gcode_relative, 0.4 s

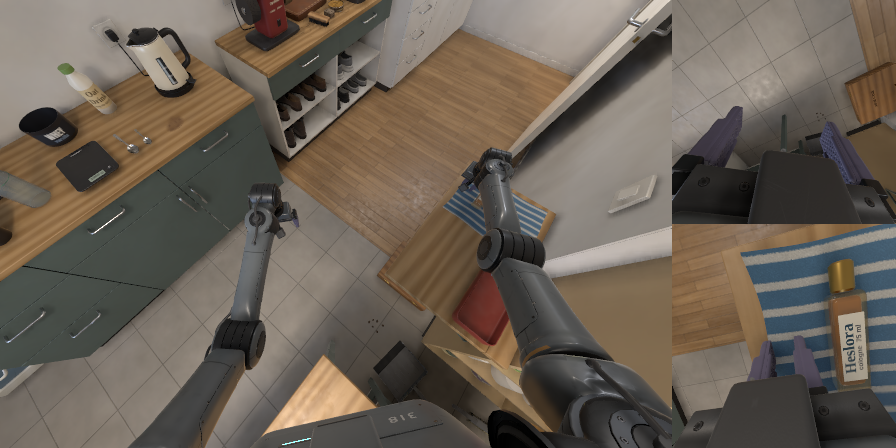R 610 -618 25, 17 -21 -96, -79 -61 0, 24. L 560 125 41, 0 0 -100, 0 -100 0, 94. Base. Camera 217 -10 787, 38 -7 -92, -18 -98 0

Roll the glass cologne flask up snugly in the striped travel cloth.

T1 G91 G1 X-0.2 Y-0.1 Z-9.9
